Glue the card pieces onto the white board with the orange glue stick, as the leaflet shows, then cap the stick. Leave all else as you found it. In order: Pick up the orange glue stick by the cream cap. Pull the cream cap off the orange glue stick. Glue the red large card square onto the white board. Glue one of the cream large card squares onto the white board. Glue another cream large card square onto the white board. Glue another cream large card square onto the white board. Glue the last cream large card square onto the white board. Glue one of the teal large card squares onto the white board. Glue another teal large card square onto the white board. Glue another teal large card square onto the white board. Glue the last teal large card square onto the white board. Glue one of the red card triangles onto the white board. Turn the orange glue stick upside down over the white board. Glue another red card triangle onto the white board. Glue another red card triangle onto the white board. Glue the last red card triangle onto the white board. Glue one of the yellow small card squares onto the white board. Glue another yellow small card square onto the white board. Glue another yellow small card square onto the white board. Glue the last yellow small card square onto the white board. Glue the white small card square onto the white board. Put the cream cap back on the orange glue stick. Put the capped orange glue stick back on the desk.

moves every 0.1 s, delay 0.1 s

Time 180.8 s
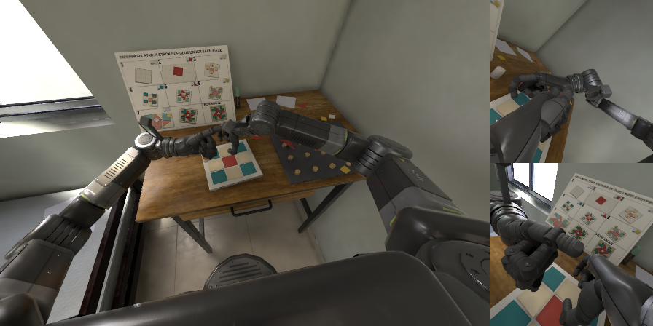C552 R483609355469595489441490580031t515516610i515579611m506544573r490540566l479539559e587578316 L483589329576501435435505424000t554400578i523453556m506463554r488465550l472461563e397598272 E490552

R542494503506481498500e532484487 L512506502
R544495503506481497500
R546495503506481497500
R547496504505481497500 L499499498500500500500
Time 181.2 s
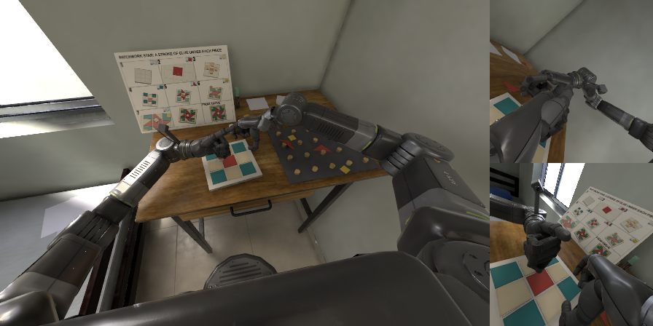C552 R502606357476597490420486558034t516513610i515581612m506543574r490540566l479539560e602571309 L489592331574496433434514426000t554400578i523453556m506463554r488465550l472461563e405603275 E490552

R548497504505481497500
R549498504505480497500
R549498504504480497500
R548498503504480497500
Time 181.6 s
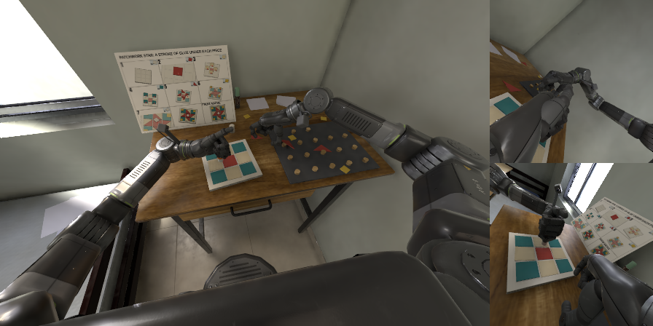C552 R520606359481598492408486537034t516513610i515581612m506543574r490540566l479539560e608570304 L489592331574496433434514426000t554400578i523453556m506463554r488465550l472461563e405603275 E490552

R547499503504480497500
R546500503503480497500
R545500504503481496500
R543500503503481496500e499494503
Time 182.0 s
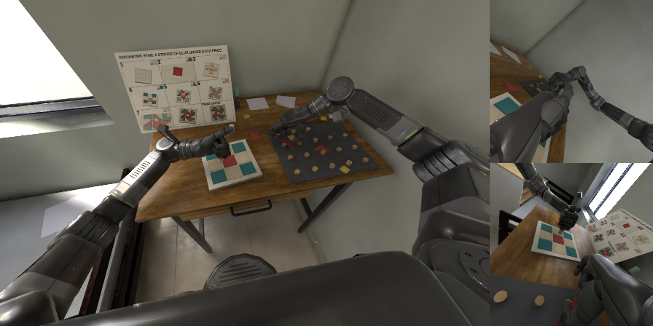C552 R542606361488599492401488507034t516513610i515581612m506543574r490540566l479539560e611569301 L489592331574496433434514426000t554400578i523453556m506463554r488465550l472461563e405603275 E490552

R541501503503480496500e497493505
R537502503502480496500e494494507
R534503502502480496500
R531503502502481495500
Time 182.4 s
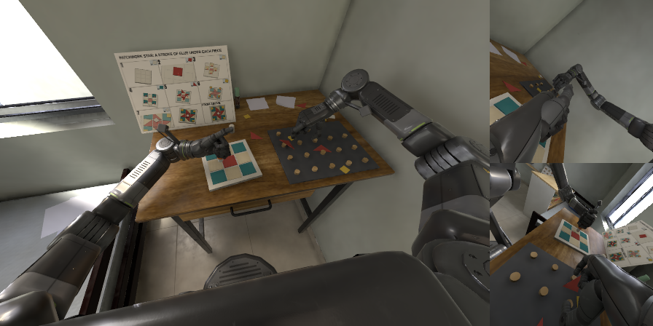C552 R558607363494600494402493479034t516513610i515581612m506544574r490540566l479539560e610567303 L489592331574496433434514426000t554400578i523453556m506463554r488465550l472461563e405603275 E490552

R527504501501481495500
R523505501501482496500
R521507501500484497500
R515506500500489497500
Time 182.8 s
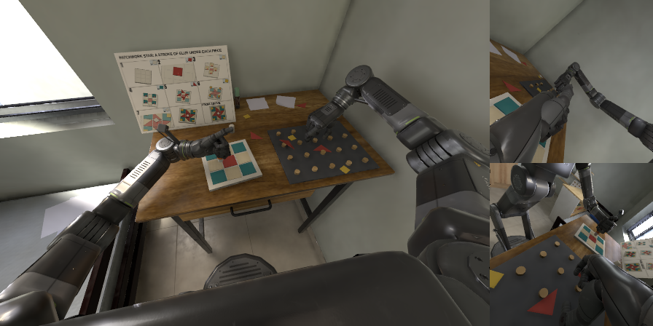C552 R570609364500600495411498455034t516513610i515581612m506544574r490540566l479539560e606566307 L489592331574496433434514426000t554400578i523453556m506463554r488465550l472461563e405603275 E490552

R507503499
hold
hold
hold
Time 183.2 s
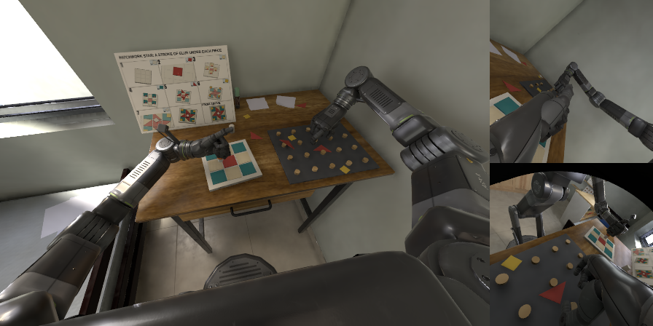C552 R573611364503600495414500449034t516513610i515581612m506543574r490540566l479539560e605566308 L489592331574496433434514426000t554400578i523453556m506463554r488465550l472461563e405603275 E490552

hold
hold
R498499499 L497498499
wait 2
R499498499
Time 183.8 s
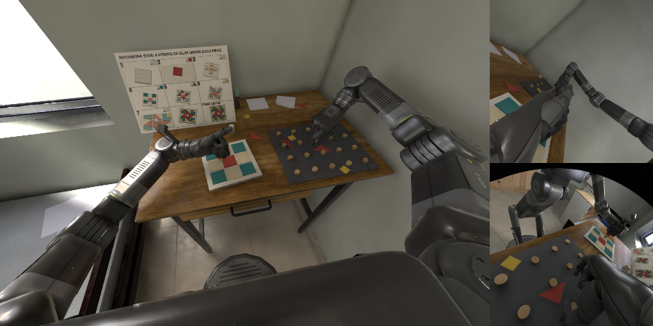C552 R572611364503600495414500449034t516513610i515581612m506543574r490540566l479539560e605566308 L489592331574496433434514426000t554400578i523453556m506463554r488465550l472461563e405603275 E490552

hold
hold
R499510499501500500500
R499520499
R499522498
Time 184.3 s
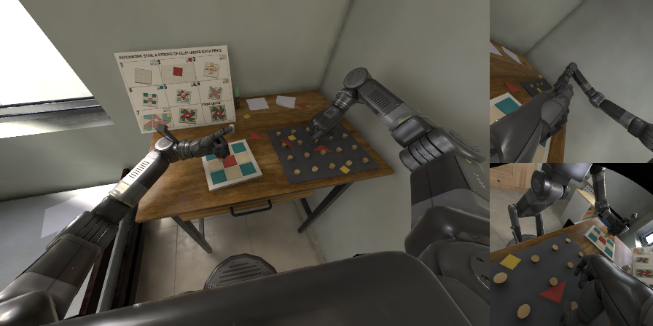C552 R573615364503600495414500449034t516513610i515581612m506543574r490540566l479539560e604568308 L489592331574496433434514426000t554400578i523453556m506463554r488465550l472461563e405603275 E490552

R499516498
R499510498
R499505498 L499500498
L498504498
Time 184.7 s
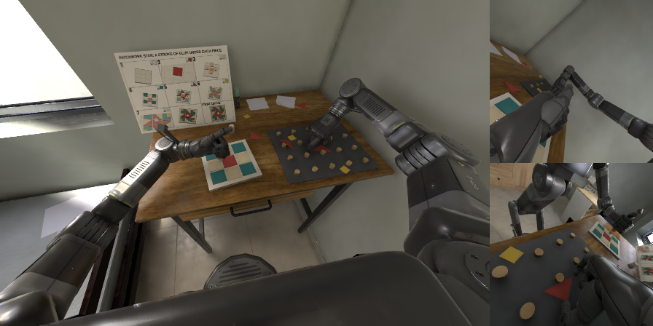C552 R572620364502600496414500449034t516513610i515581611m506543574r490540566l479539560e604570308 L489592331574496433434514426000t554400578i523453556m506463554r488465550l472461563e405603275 E490552

R500501499t500503497i500497496 L498509499501500499500
R500502499t501505496i501495496 L499508499
R499503499 L499505499
Rt501504499i501496500 L497502495500500500500
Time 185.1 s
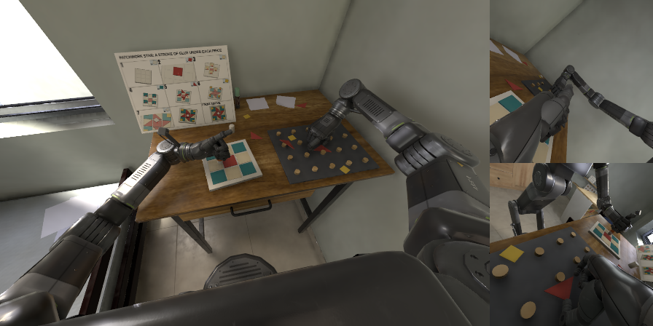C552 R573621364503600496414500449029t516516607i516577608m506543574r490540566l479539560e604570308 L489595331574495433434515426000t554400578i523453556m506463554r488465550l472461563e406604274 E490552

Rt501505500i501495500 L496502492l499499497
Rt500502500i500498500r500500499 L495501490
R499499498t500505499i500496499m500500497r500500497l500500497 L494501489
R499496498l501500497 L494501489
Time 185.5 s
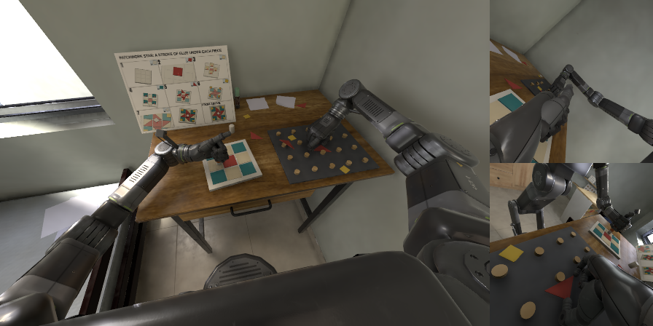C552 R572621364502600496414500449028t516517607i516576608m506544573r490540565l479539559e604570308 L487595328574496433434516426000t554400578i523453556m506463554r488465550l472462562e404605272 E490552

R499491498m500500497r500500497 L494501489
R499485498m500500497r500500497l501501497 L494501489
R499482498 L494501489
R499486498m500500497r500500497e502492500
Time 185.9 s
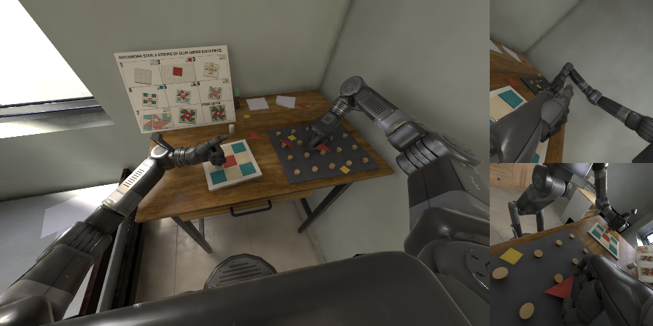C552 R572617364503600496414500449027t516518607i516577608m506544569r490540562l479540555e605568307 L485595324574496433434516426000t554400578i523453556m506463554r488465550l472462562e401606268 E490552

Ri501495498m500500497r500500497l500500498
R500498500
Rm500500497r500501498l500501498
hold
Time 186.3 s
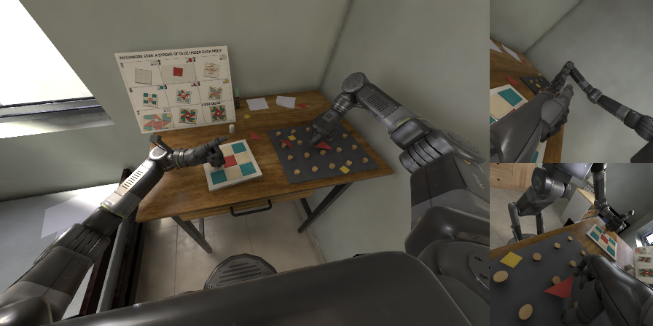C552 R573615364502600496414500449027t516518607i516577608m506544566r490540559l479540553e605567308 L485595324574496433434516426000t554400578i523453556m506463554r488465550l472462562e401606268 E490552

R499494498 L498498498
R499485498m500501499r500501499 L497493498
R496481498501503500500 L492487497498499502500
R489482497501507500500 L484483496497497507500e475483495
